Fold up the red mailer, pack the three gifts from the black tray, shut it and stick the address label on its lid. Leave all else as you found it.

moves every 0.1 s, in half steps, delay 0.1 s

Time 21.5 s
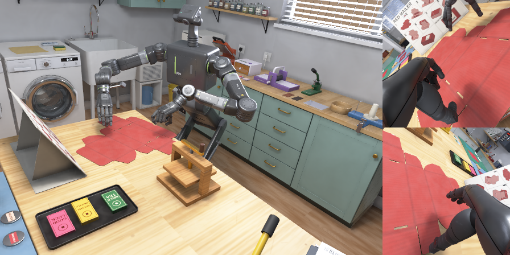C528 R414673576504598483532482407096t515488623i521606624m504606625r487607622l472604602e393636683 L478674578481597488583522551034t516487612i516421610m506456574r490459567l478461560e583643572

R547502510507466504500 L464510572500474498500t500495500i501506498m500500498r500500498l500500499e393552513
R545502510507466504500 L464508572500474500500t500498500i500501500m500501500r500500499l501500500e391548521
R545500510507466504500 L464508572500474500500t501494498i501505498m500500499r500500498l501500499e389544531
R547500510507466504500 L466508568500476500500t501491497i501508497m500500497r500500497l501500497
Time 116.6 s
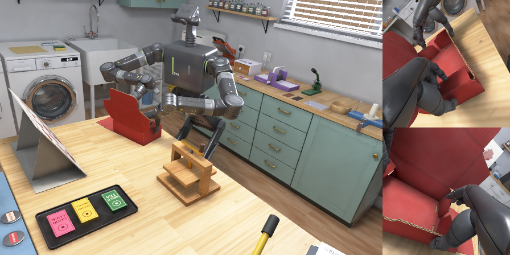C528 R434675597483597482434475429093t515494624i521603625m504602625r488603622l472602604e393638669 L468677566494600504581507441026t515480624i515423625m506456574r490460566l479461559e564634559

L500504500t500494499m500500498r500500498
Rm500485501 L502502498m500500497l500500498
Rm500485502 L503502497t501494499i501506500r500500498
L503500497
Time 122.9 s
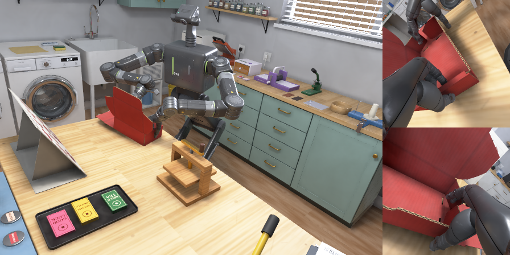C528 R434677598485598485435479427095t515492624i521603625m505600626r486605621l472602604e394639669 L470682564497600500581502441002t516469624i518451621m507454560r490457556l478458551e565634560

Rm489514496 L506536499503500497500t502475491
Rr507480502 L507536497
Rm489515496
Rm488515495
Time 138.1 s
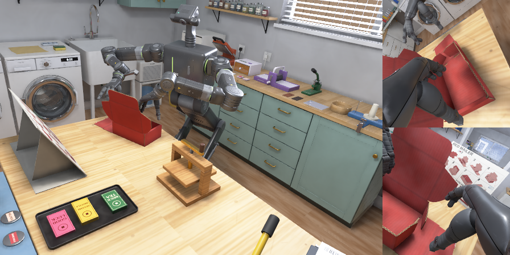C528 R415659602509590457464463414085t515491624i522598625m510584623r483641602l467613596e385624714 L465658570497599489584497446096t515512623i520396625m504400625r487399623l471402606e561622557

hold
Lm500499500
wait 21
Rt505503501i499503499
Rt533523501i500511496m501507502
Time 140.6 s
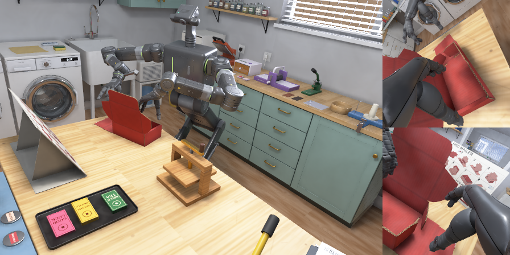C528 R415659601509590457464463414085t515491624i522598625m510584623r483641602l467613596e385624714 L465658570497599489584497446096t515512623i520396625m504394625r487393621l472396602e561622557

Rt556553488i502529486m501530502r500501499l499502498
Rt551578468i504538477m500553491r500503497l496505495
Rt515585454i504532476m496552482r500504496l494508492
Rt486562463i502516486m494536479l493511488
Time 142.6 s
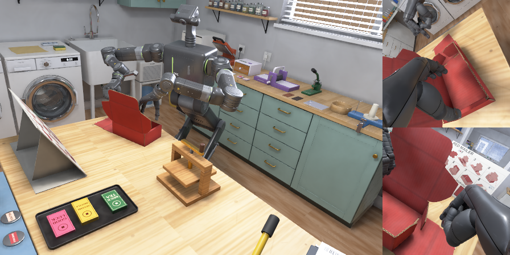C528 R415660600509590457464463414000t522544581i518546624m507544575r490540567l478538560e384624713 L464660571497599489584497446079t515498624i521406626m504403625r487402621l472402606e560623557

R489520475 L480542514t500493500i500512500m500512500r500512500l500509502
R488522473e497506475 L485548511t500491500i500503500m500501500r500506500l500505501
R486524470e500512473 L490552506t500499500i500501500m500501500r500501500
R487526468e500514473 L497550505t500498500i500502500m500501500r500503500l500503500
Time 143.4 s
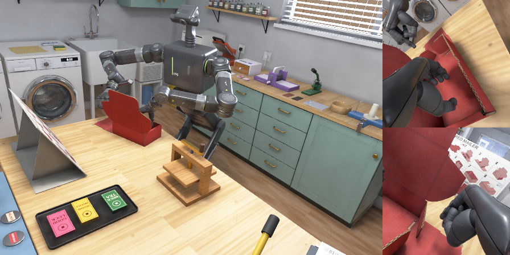C528 R410670589509590457464463414000t521544580i518548625m507544575r490540567l478538560e385630704 L459677574497599489584497446043t516479624i521422625m504420625r487419621l472417609e556632558

R504530491 L502526500
R505528495 L502524500
R505524497 L502528500t500501500
R510518500 L502530500
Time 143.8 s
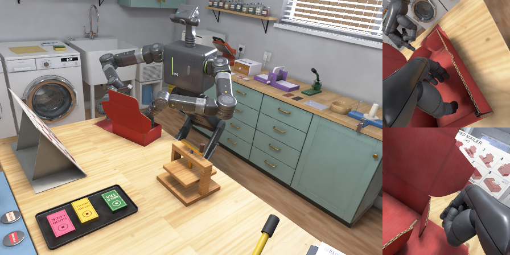C528 R410676587509590457464463414000t521544580i518548625m507544575r490540567l478538560e386633702 L459683574497599489584497446051t515486624i521419626m504420625r487419621l472417609e557635559

R527508508 L502530500
R544502514 L504524501
R554498508 L506524499i500499500
R552500497 Li500498500
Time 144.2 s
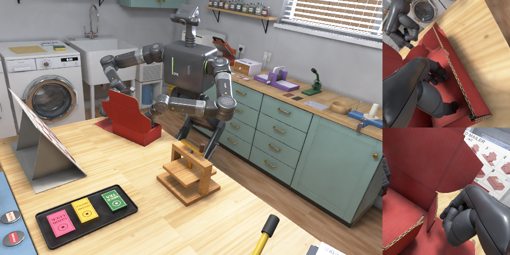C528 R414679588509590457464463414000t521544580i518548625m507544575r490540567l478538560e387636702 L459686574495599490584499446051t515487624i521422625m504420625r487419621l472417609e557637560

R549498484e505516466 Li501497500
R544500477500500502500e507518461
R538498469493500503500e511524461 Li501496501
R530500466490500506500e516530467 Le494496499
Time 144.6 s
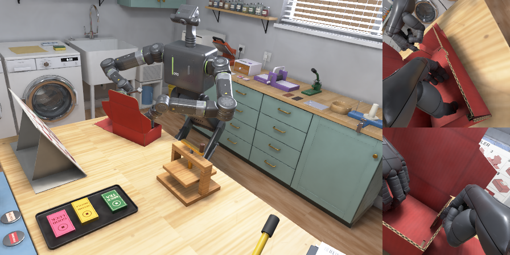C528 R423679586508590457464462415000t521544580i517548625m507544575r490540567l478538560e388640696 L459687574494599490584500446051t515486624i521421624m504420625r487419621l472417609e557637560

R522500464489504512500t500501500e518532465
R516500465490506516500e519530461 Li501496502
R511500470492508517500i499500500 Li501495502
R506500475495506515500
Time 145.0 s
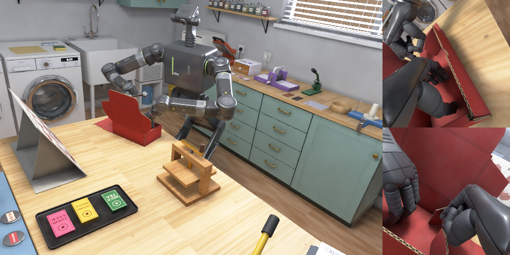C528 R428679580501587451466454418000t521544580i518548625m507544575r490540567l478538560e391646689 L459687574494599491584500446051t515486624i521421624m504420625r487419621l472417609e557636560

R502500484498504510500
R501492494
R505468507 Li501494501
R508442518
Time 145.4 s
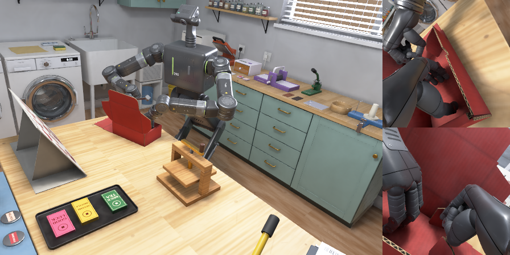C528 R429679576494586449467450420000t521545580i517547624m507544575r490540567l478538560e393648685 L459687574494599491584500446051t515487624i521421625m504420625r487419621l472417609e557636560

R504422530
R492422537502494502500e472448526
R475444539507474506500e463426557 Li501494501
R461470538510456508500e464414580 Li501493501
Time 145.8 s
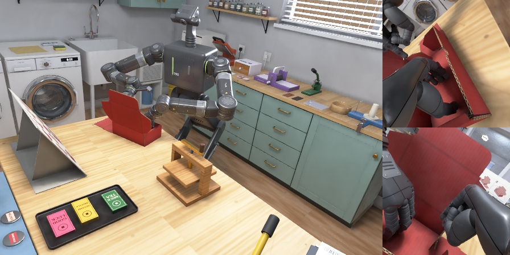C528 R429666581494586449468450420000t521545580i517548625m507544575r490540567l478538560e390642687 L459687574494599491584500446051t515487624i521421625m504420625r487419621l472417609e557636560

R454486539512444509500
R457494538513444507500
R462498531509454504500
R468502524507462504500e490422528
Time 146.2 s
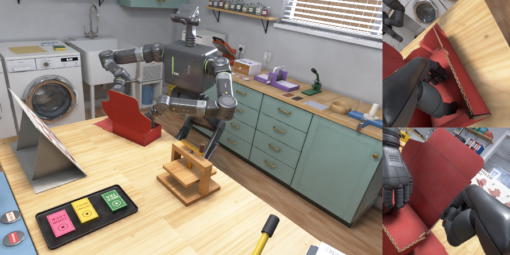C528 R422662589504590456499456410000t521545580i517548625m507544575r490540567l478538560e384626702 L459687574494599491584500446051t515487624i521421626m504420625r487419621l472417609e557636560

R473506521507466504500e493424513
R471506518507470506500e496436507 Li501492500
R474506517505474503500e499456504
R476510515505476503500
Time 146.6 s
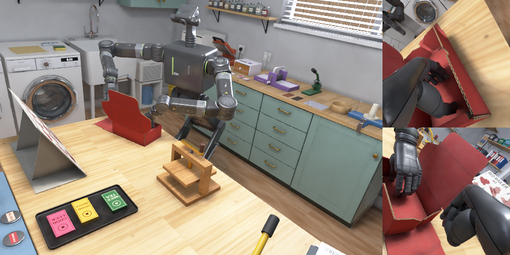C528 R417663594511592462522460411000t521545580i517548625m507544575r490540567l478538560e382612706 L459687574494599491584500446052t515487624i521420625m504420625r487419621l472417609e558636560

R480510514505478503500 L504522501i501492501
R483510513505476505500
R477516520507466506500
R467520530510454508500
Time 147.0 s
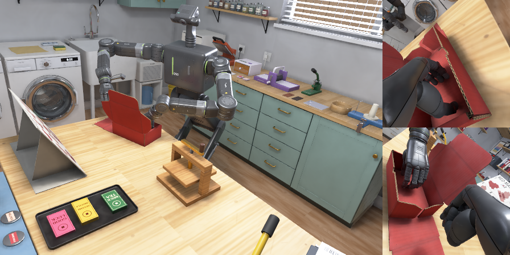C528 R412665597514593467536464414000t521545580i517548625m507544575r490540567l478538560e382611707 L459687574494599491584500446052t515487624i521420625m504420625r487419621l472417609e557637560

R459524536512444509500
R457526536512442509500
R460526534510442508500 Li501491501
R462524531510446508500
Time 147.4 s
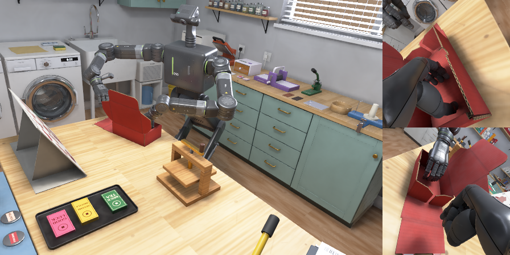C528 R405670604517596479565473429000t521545580i517548625m507544575r490540567l478538560e382617704 L459687574494599491584500446052t515487624i521421625m504420625r487419621l472417609e557637560

R472516523509462506500e500500465
hold
Li500490501
R500500500
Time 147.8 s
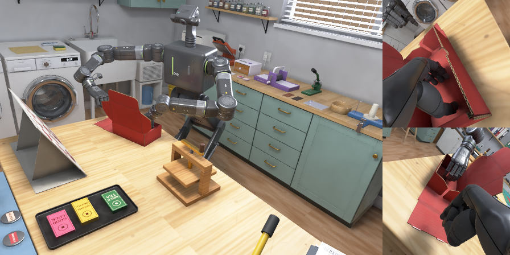C528 R400673609518598488582478447000t521545580i517548625m507544575r490540567l478538560e382618698 L459687574494599491584500446052t515487624i521421625m504420625r487419621l472417609e557636560

hold
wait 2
R498502498 Li501489500
hold
R498500498
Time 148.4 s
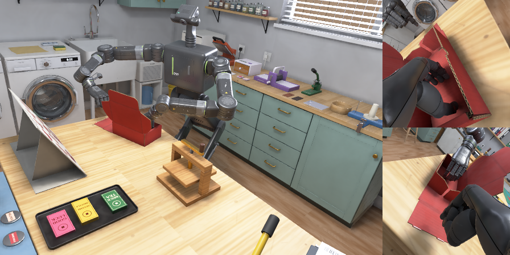C528 R400673609518598489582479447000t521545580i517548625m507544575r490540567l478538560e382618698 L459687574494599491584500446052t515487624i521420626m504420625r487419621l472417609e557636560

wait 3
Ri500501500
Rt500500511i499512503
Rt497487533i497532504
Rt495461543i497549501l501500500
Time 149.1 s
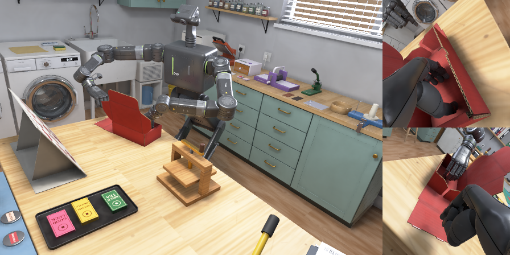C528 R399673609518598489582479447000t521545582i517549625m507544575r490540567l478538560e382618698 L459687574494599491584500446052t515487624i521420625m504420625r487419621l472417609e558636560

Rt495449530i499546496
Rt497458510 Li501489500
Rt499477498
hold
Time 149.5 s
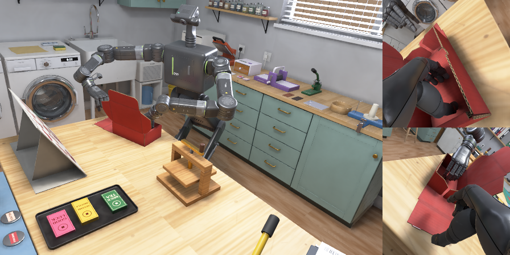C528 R399673609518598489582479447059t515497625i515599626m507544575r490540567l478538560e382618698 L459687574494599491584500446052t515487624i521420625m504420625r487419621l472417609e558636560

Rl501501500 Li501489501
hold
R500502500t500511501i500497500
R498508500t500515501i500491500
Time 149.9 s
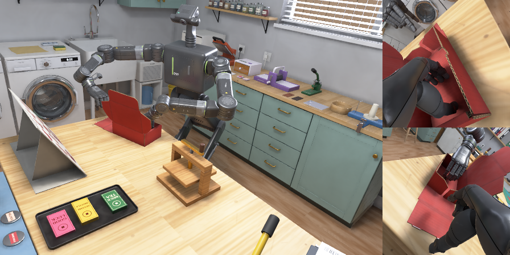C528 R399673609518598489582479447069t515489623i515600625m507544575r490540566l479539560e382618698 L459687574494599491584500446052t515487624i521420625m504420625r487419621l472417609e558636560

R498512500t500516497i500491500
R500514498t500513489i500494498
R500516498t501513484i500493490
R500518500t500507490i501489483
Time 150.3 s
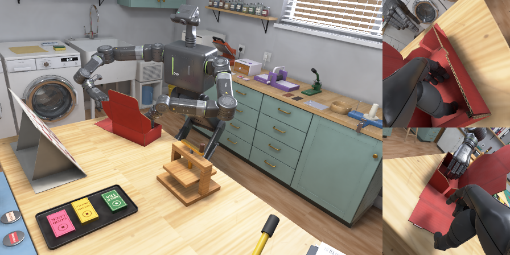C528 R399676609518598489582479447042t516509617i515589625m507544575r490540566l479539560e383619697 L459687574494599491584500446052t515487624i521420625m504420625r487419621l472417609e558636560

R500518500t500504494i501491486
R500518500t500507496i500496502m500500498r500500499l500500499
R500516500t500500498i499503502m500500499
R498516500t499501501i500497497
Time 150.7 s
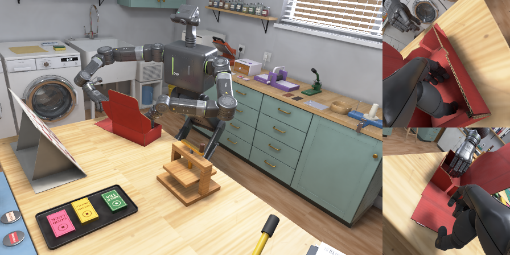C528 R399680609518598489582479447028t516518607i516579615m507544574r490540566l479539559e383621697 L459687574494599491584500446052t515487624i521420625m504420625r487419621l472417609e558636560

R498514498t500508499i502488489m500500498r500501498l500500498
R500512498t500499499i500500495m500500501r500500501l500500501
R500510500t500501498i500500498m500500501r500500501l500500501 Li501488500
R500510500t500495500i499506501
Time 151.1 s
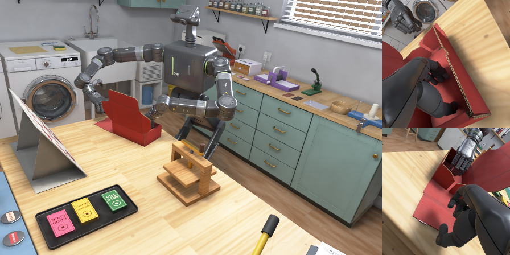C528 R399682608518598489582479447024t516520607i516574607m507544573r490540566l478539559e383622696 L459687574494599491584500446052t515487624i521420625m504420625r487419621l472417609e558636560

R500508500t500497500
Rl501500500
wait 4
Li500489500
hold
hold
R502514498
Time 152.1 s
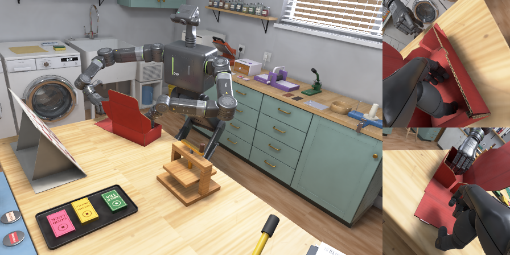C528 R399684609518598489582479447029t516516607i516577608m507544574r490540566l479539560e383623696 L459687574494599491584500446052t515487624i521420625m504420625r487419621l472417609e558636560

R505528497 Li501489501
R505534495
R505528495500500502500e502506490
R505520497e500500492
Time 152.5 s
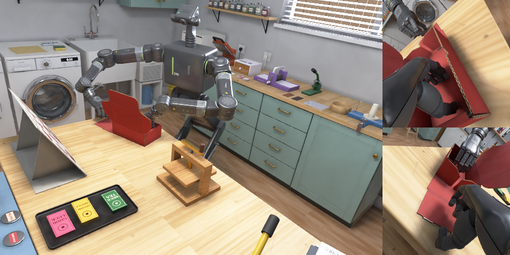C528 R400688608518598489582479447029t516516607i516577608m507544574r490540566l479539560e383625695 L459687574494599491584500446052t515487624i521420625m504420625r487419621l472417609e558636560

R502512498
R502506498
R503502497
R505502495
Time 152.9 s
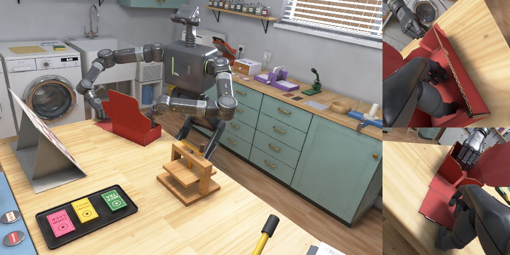C528 R401690608517598489582480447029t516516607i516577608m507544574r490540566l479539560e384625695 L459687574494599491584500446052t515487624i521420626m504420625r487419621l472417609e558636560

R510502494
R512502490
R514500491
R512494492
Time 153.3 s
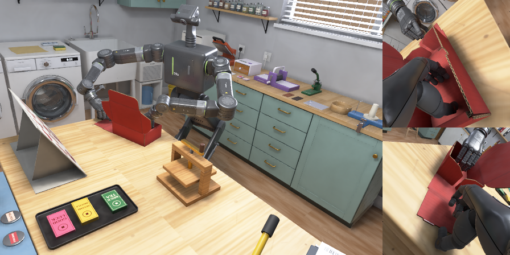C528 R402690607516598489582480447031t516515607i516577608m507544574r490540566l479539560e384625694 L459687574494599491584500446052t515487624i521420626m504420625r487419621l472417609e558636560

R511486494 Li501488500
R510476494
R512470492t500503499 Li501487500
R515466489
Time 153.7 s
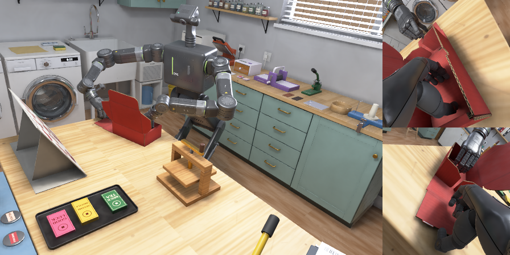C528 R403688606516598489582480447032t516513608i516577608m507544574r490540566l479539560e383624694 L459687574494599491584500446051t515487624i521421625m504420625r487419621l472417609e557636560

R519464488t499505498
R524466485 Li501486500
R526470483t499506497
R531476482
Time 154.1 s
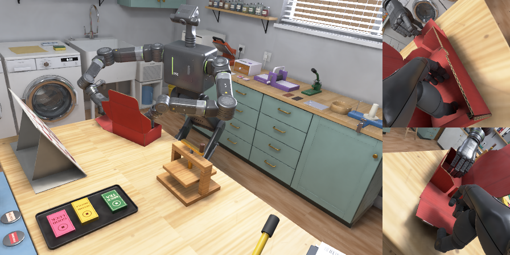C528 R404681605516598489582480446032t517514608i516577608m507544574r490540566l479539560e383622694 L459687574494599491584500446051t515487624i521421625m504420625r487419621l472417609e557636560

R533480479t499506498
R536488477
R536494477e500494480 Li501486499
R531500480t498501499
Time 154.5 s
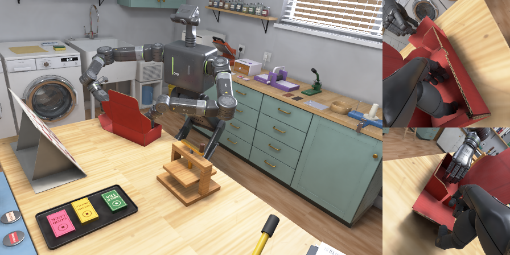C528 R409676602516598488582480446026t516519606i516577608m507544574r490540566l479539560e383620693 L459687574494599490584500446052t515487624i521420625m504420625r487419621l472417609e558636560

R524504485t498499500 Li501487500
R500504500t498497501
R474502517t499496501
R453510528499498496500t499496501
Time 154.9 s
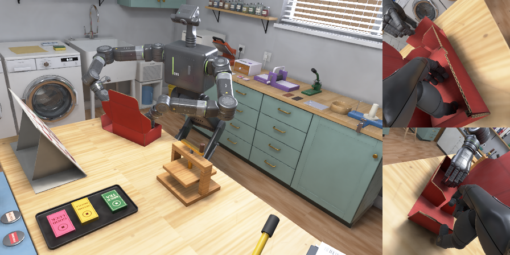C528 R412675601516598489582480447026t515519606i516578608m507544574r490540566l479539560e383619691 L459687573494599491584500446052t515486624i521418625m504420625r487419621l472417609e558636560

R448520533497498493500t500497501 Li501489501
R450538532497500495500t501498501
R459548526497500495500 Li501489501
R476536515t501500500
